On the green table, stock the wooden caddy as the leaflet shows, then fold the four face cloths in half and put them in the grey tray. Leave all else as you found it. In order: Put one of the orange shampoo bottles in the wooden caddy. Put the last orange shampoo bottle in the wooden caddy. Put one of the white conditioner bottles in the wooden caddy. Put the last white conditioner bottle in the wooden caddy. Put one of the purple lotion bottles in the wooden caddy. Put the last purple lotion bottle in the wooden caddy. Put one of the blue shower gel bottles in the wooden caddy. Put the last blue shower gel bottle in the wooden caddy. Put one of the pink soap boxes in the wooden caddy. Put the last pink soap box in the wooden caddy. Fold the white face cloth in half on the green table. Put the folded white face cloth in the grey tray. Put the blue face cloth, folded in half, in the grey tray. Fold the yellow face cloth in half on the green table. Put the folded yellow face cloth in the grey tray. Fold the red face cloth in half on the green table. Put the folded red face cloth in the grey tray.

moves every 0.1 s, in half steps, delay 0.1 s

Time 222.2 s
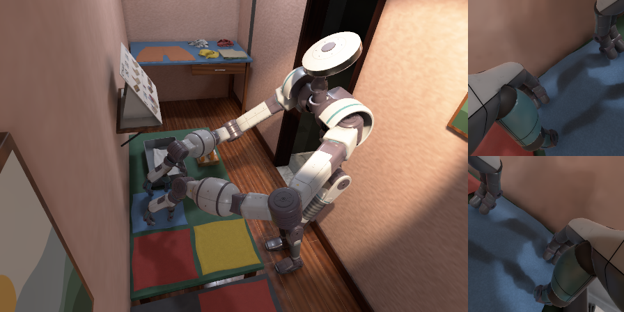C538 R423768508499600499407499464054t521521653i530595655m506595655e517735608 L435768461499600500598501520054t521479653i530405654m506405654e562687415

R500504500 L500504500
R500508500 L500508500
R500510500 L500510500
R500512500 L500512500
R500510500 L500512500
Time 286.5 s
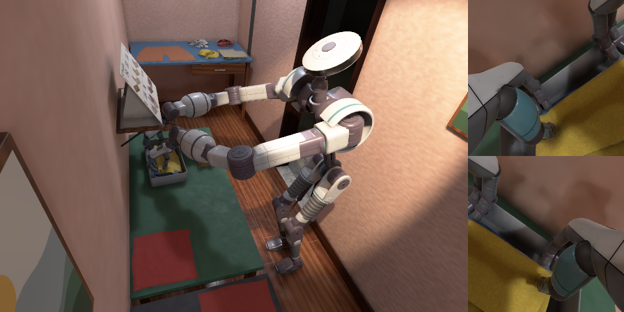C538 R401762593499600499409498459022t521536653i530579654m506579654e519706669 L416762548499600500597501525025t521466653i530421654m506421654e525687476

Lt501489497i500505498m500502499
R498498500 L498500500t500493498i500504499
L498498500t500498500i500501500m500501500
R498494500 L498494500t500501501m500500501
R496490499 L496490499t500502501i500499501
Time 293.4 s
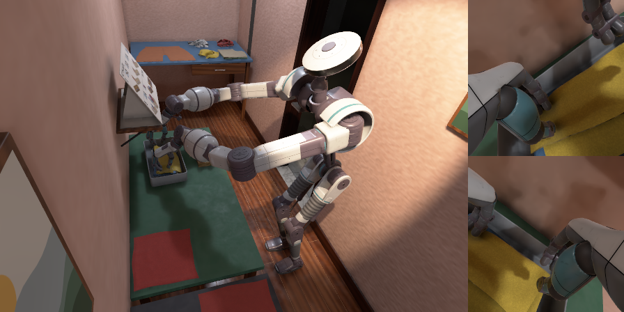C538 R407751594499600499409498459022t521536653i530579654m506579654e522702675 L422763552499600500597501525022t521464653i529421654m506421655e525687474

L500488498i501500500
L502488498
L502490500
hold
Lm500500499
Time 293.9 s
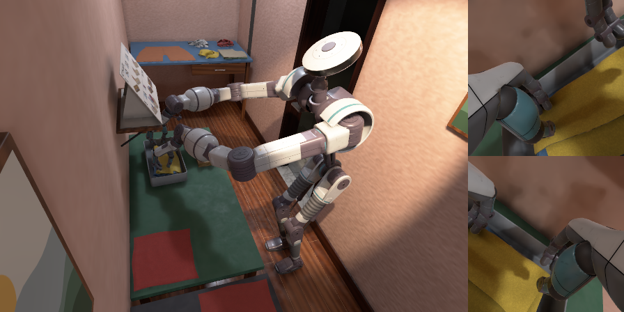C538 R407751594499600499409498459022t521536653i530579654m506579654e522702675 L422761551499600500597501525022t521463653i530421654m506420655e525686473

hold
Lt500502500i500498500m500498500
L500500498t500505500i500494500m500495500
L503500496500500502500t500509500i500491500m500492500
L507500493499500504500t500510500i500490500m500490500
L512502492499500504500t500510500i500490500m500490500
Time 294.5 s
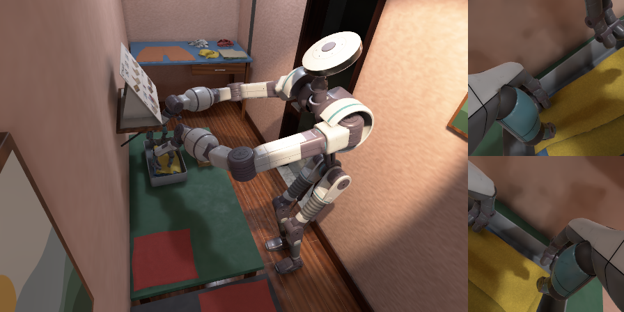C538 R407751594499600499409498459022t521536653i530579654m506579654e522702675 L423761551498600500597502525032t521468653i530415654m506415654e526686472

L514502491499500504500i500494500
L515502489499500504500
L515502489499500504500
L515502489499500504500e504494482
L514500491499500504500
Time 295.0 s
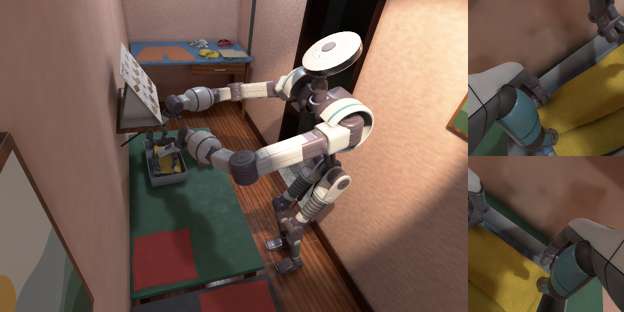C538 R407751594499600499409498459022t521536653i530579654m506579654e522702675 L426761548494600499597506525051t521478653i530406654m506406654e527687467

L515500489499500504500
L514502491
L512500490500500502500
L507500493500500502500
L505502495500500502500
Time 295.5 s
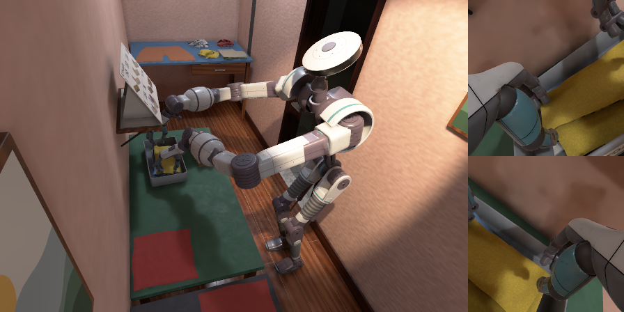C538 R407751594499600499409498459022t521536653i530579654m506579654e522702675 L430761545491600498596510525052t521478653i530406655m506406654e529686461

L502504498
L500508500
L500510502
L500510502
L500508500
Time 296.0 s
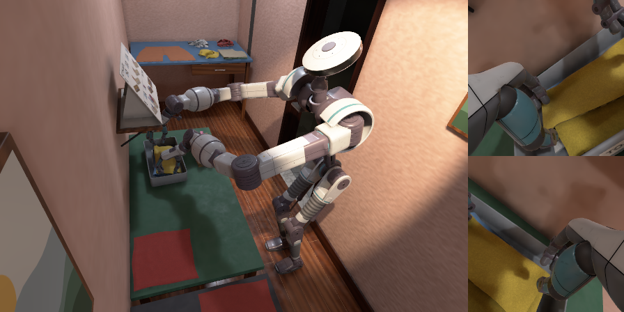C538 R407751594499600499409498459022t521536653i530579654m506579654e522702675 L430762545490599498596510525052t521478653i530406655m506406654e530687461

L502508500
L500506500
L500504500
hold
hold
L498502500t500497500i500501500m500501500
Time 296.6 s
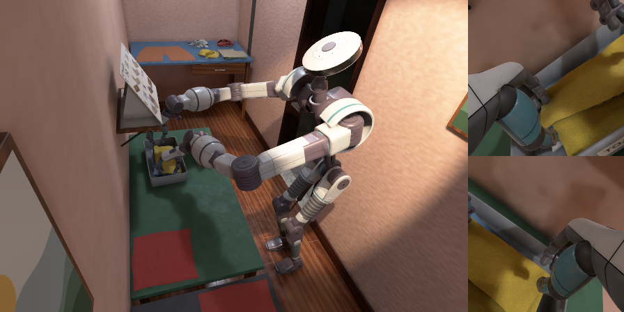C538 R407751594499600499409498459022t521536653i530579654m506579654e522702675 L430764545490599498596510525052t521478653i530406654m506406654e530689462

L494500499t500494500i500505500m500505500
L494500499
L495500497t500496500i500505500m500505500
L495500497t500496500i500505500m500505500
L495500497i500505500m500505500
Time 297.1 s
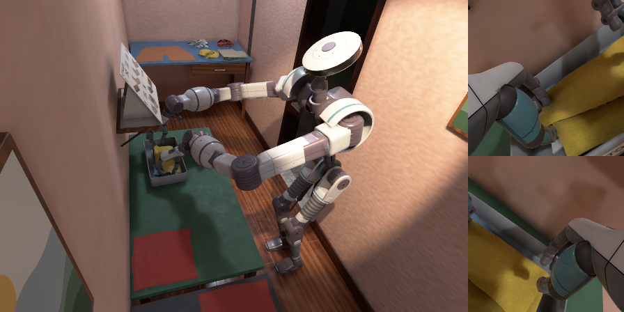C538 R407751594499600499409498459022t521536653i530579654m506579654e522702675 L429764545490599498596510525040t521472653i530411655m506411654e530689462

L494500499t500496500i500505500m500505500
L494500499t500496500i500505500m500505500
L494500499t500496500i500505500m500505500
L494500499t500496500i500505500m500505500
L494500499t500495500i500506500m500505500
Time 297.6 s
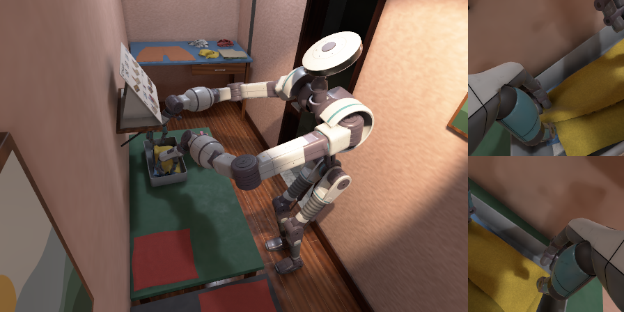C538 R407751594499600499409498459022t521536653i530579654m506579654e522702675 L427764544490599498596510525026t521467653i530419655m506420654e529689463

L494500499t500495500i500506500m500505500
L494502499t500495500i500506500m500505500
L494502499t500495500i500507500m500505500
L495500497t500495500i500507500m500505500e495492503
L495500497t500494500i500508499m500505500
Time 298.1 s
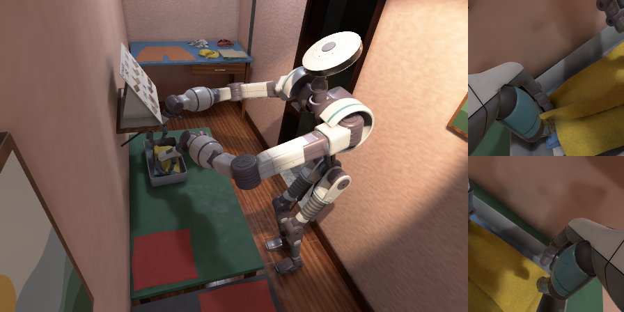C538 R407751594499600499409498459022t521536653i530579654m506579654e522702675 L426764544490599498596510525013t522461654i530427655m506427655e529689463

L494500499t500494500i500508499m500505500
L494502499t500494500i500507500m500505500
L494500499t500493499i500508499m500505500
L495502497t500497499i499508498m500506500
L496502499t500495498i499506498m500503499
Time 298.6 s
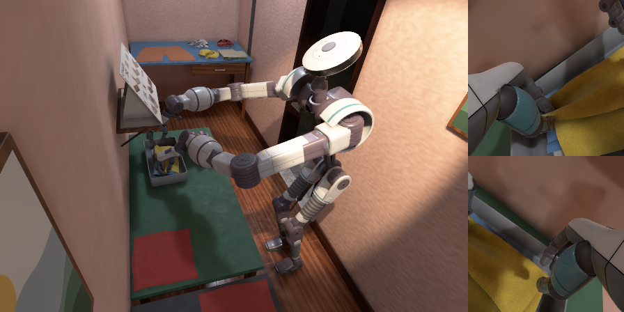C538 R407751594499600499409498459022t521536653i530579654m506579654e522702675 L424764543490599498596510525003t521457655i531434656m506434655e529687464

L498502500t502483495i499512496m500504497
Lt503472491i499518493m500506496
Lt504465487i498524490m501509495
hold
hold
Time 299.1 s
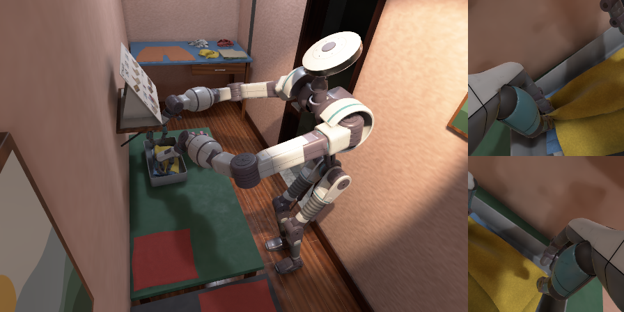C538 R407751594499600499409498459022t521536653i530579654m506579654e522702675 L424764543490599498596510525000t521456654i532436655m507436654e529688464

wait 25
L500500500
L500498500
L500494502
L500490502
L501486504
L503484505
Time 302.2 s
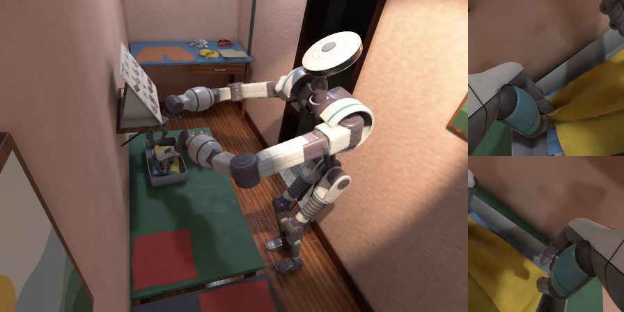C538 R407751594499600499409498459022t521536653i530579654m506579654e522702675 L424762543490599498596510525000t521456654i532436655m507436654e528687464

L507486507
L508488510
L508490512
L506492509
L505496505
